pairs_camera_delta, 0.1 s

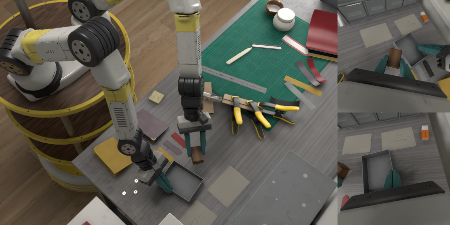R -2 268 1324, 45 69 56, -57 71 -42, 1. L 98 140 1338, 9 88 47, -98 15 -9, 39. Camera 1301, 0 -51 -86

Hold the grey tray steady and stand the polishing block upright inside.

R: position x=+0 y=+1 z=+0 rotation rx=-0.1 ry=+0.0 rz=+0.0 grip=-1 | L: position x=-9 y=+16 z=-14 rotation rx=-0.5 ry=+4.2 rz=+6.9 grip=-39
